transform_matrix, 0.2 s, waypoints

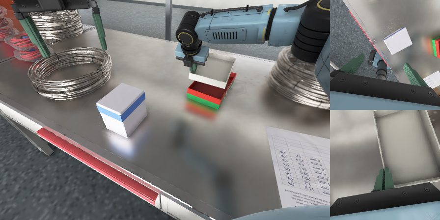R 615 -315 130, 36 -35 -87, -71 -71 -1, 3. L 483 62 318, 0 0 -100, 0 -100 0, 110. Camera 99 -25 456, 68 -22 -70, -31 -95 0
right matrix: 0.610 -0.705 0.361 0.615 -0.615 -0.709 -0.346 -0.315 0.500 -0.011 -0.866 0.130; gripper: 0.003
left matrix: 1.000 0.002 0.000 0.483 0.002 -1.000 0.000 0.062 0.000 0.000 -1.000 0.318; gripper: 0.110

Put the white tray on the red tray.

right matrix: 0.561 -0.760 0.329 0.611 -0.657 -0.650 -0.381 -0.318 0.504 -0.003 -0.864 0.120; gripper: 0.000
left matrix: 1.000 0.001 0.000 0.483 0.001 -1.000 0.000 0.062 0.000 0.000 -1.000 0.318
